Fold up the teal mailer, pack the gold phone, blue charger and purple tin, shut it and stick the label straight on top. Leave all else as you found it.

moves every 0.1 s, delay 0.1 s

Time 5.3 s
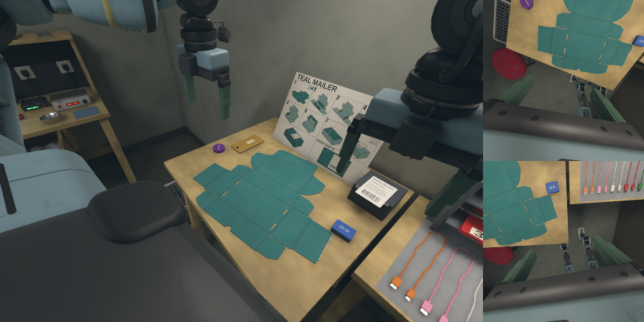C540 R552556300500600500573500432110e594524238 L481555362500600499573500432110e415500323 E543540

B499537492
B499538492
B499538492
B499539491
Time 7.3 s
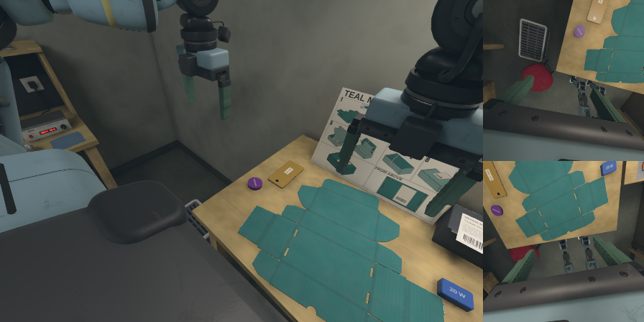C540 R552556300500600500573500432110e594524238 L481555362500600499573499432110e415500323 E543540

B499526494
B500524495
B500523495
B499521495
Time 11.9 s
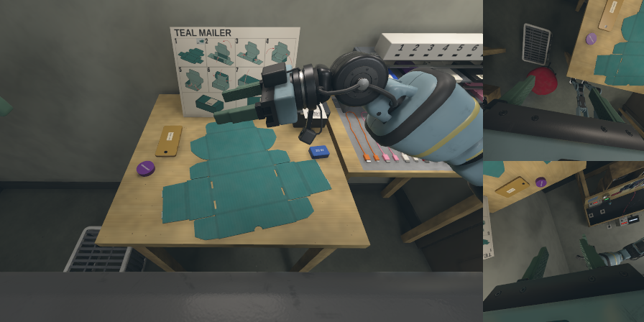C552 R491558324405529509486484402061e608566286 L393552314507600502600493504105e366500239 E500552

R503509488474503510500 L506522495505489481500e479548481
R504505493482502507500 L511515501503494486500
R505507495484502506500 L513514502502495489500
R504505495484502506500 L511513501502495489500e493530494
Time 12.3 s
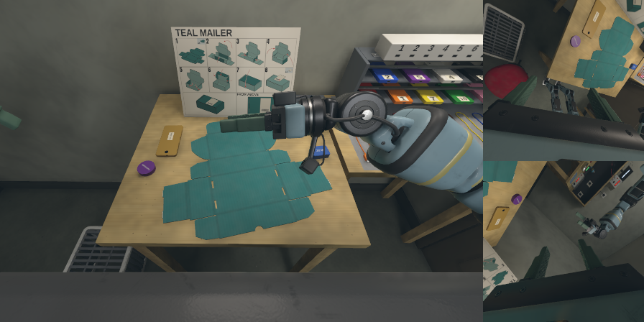C551 R493562319401515506486443419056e613574280 L396562312535593514591463519099e357520230 E500552

R503505494485502506500 L511514501501495489500e494536499
R502506493484502506495 L513514502501495488496e495554503
R505509492476502509500 L522518504501496485500e497548502
R509512489465503512500 L536521508500497481500e500513501
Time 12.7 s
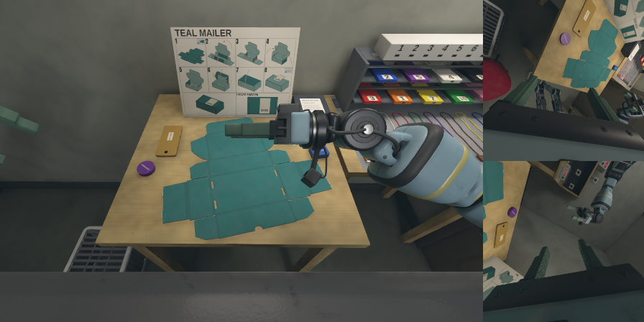C552 R495564317400507507490424436052e614578276 L402568313549585519581447525095e354538230 E500552

R511514487461503514496 L543521509499497481496e502471503
R509513489466502512500 L539514509499499486500e504449511
R508511492471501510500 L532511508498500490500e507456519
R507512493473501509500 L530512508498501491500e508474524
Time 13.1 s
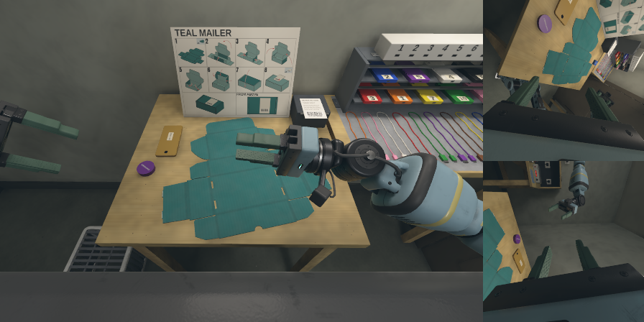C552 R498569312401493511505401484047e617586266 L418576316568570520564429528091e355531232 E500552

R507511493472501509496 L532510508498502492496e509481527
R510514490465501511500 L541511508497503492500e513483537
R513519488458501514497 L551513508496505492496e517486545
R515523488453501517500 L558515507495507495500e522492552
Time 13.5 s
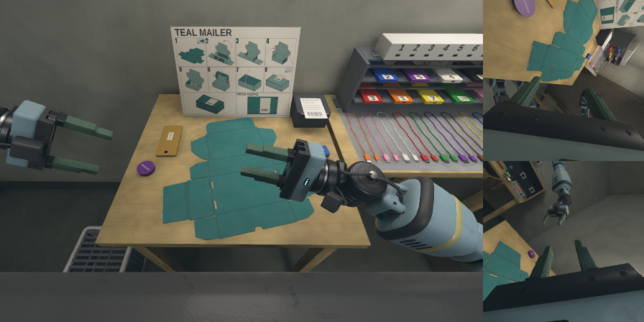C552 R502575308403485518520407530043e620592256 L433581319577562516556423530087e359521245 E500552

R515526486449501518500 L563517506495508497496e525502555
R516528484447500519500 L564518504495509501500
R517530483446500520500 L564520501495510505496
R518531482446501521500 L563523500496510509500
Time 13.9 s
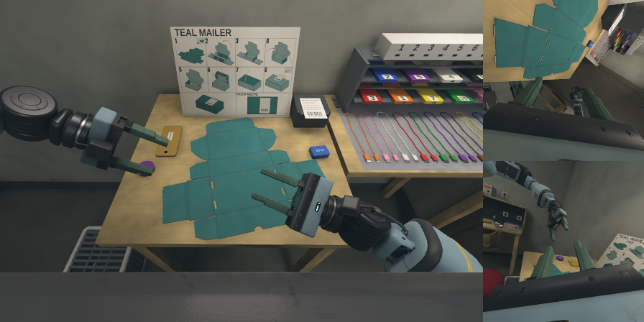C552 R509586302408479534540461583040e621599237 L459588321580559502556423530079e371519268 E500552

R517532480447502522500 L560527501498510513495
R513527482458502518500 L547525501500508514500e535523536
R509519486471502513500 L531519502501505513500e520526522
R505514489478501509500 L520517504502502512500e517524517
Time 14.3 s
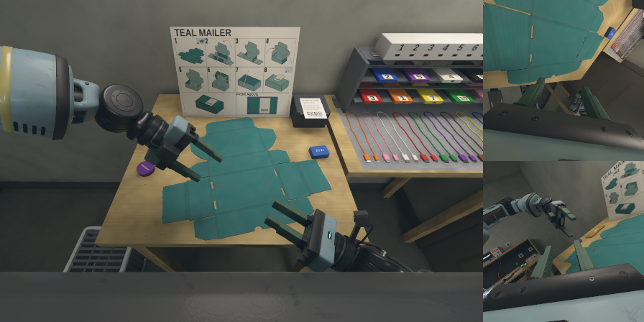C552 R515599294415484551541540582040e621600218 L483598321569572487572435523070e392519289 E500552

R506512490481501509500 L520514503502503511500e515531515
R507513490481501509500 L516513502501502510500e506542510
R505510492485501507500 L508507503501500506500e502531505
R502504496493501503500 L501503503501499502500e500512501
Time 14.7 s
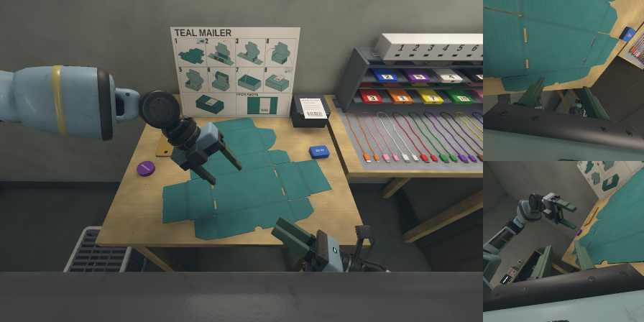C552 R519605289418489557535569563040e622599209 L492605322555582486583448519070e398534295 E500552

R500501499
R500500500500500500500 L500500500
hold
hold
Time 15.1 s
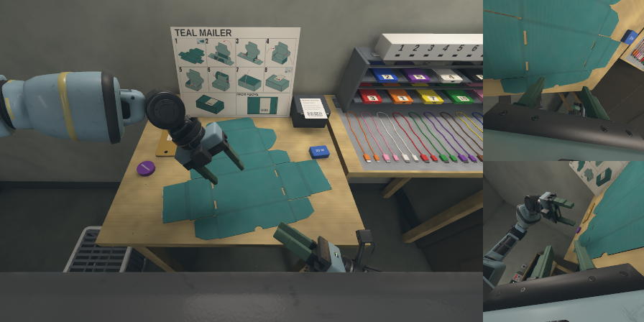C552 R519606288419490558533574558040e622598207 L493606322554583487584449519070e398537296 E500552

hold
L498499500
L494499502501499501500
L489499504502499502500
